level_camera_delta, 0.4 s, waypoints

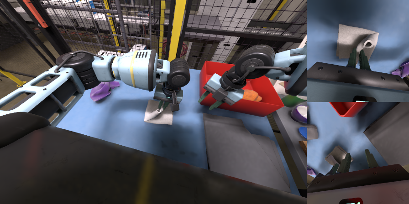R 229 363 251, -17 98 4, 77 16 -62, 43. L 43 420 274, -18 98 2, -97 -18 15, 11. Base. Head 14 54. Camera 501, 0 81 58, 100 0 0

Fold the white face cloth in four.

R500500500500500500501 L521519497501500504495 B500500500
